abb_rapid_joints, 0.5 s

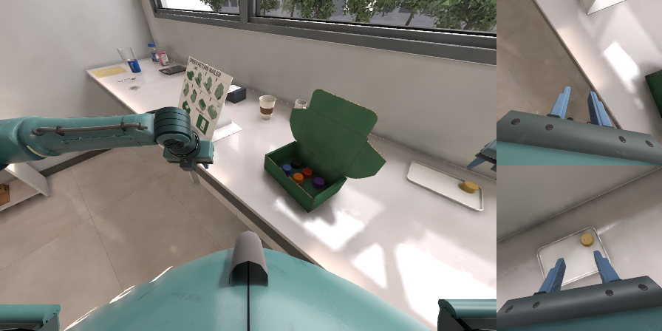R joints 95 84 -103 68 72 -58 46, 449 -724 954, 32 -42 -85, -81 -59 -1, 54. L joints 90 43 -94 121 62 -85 80, 464 151 964, 43 6 -90, 2 -100 -5, 34. Torso joints 395. Base. Head 0 46. Camera 110 0 1324, 70 0 -72, 0 -100 0
T_ROB_R: MoveAbsJ [94.8,83.9,-103.5,68.2,71.6,-57.7,45.8], vmax, fine, tool0;
T_ROB_R: g_MoveTo 53.7;
T_ROB_L: MoveAbsJ [90.0,43.3,-93.7,120.6,62.4,-84.9,79.9], vmax, fine, tool0;
T_ROB_L: g_MoveTo 34.1;
Set_torso [395.3];
Set_base [0.0,0.0,0.0];
Set_head [0.0,45.8];

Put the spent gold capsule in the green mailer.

T_ROB_R: MoveAbsJ [86.7,71.1,-115.7,40.8,94.4,-38.5,30.4], vmax, fine, tool0;
T_ROB_L: MoveAbsJ [89.9,43.3,-93.8,120.8,62.2,-84.9,80.1], vmax, fine, tool0;
Set_torso [396.2];
Set_base [0.1,0.1,0.0];
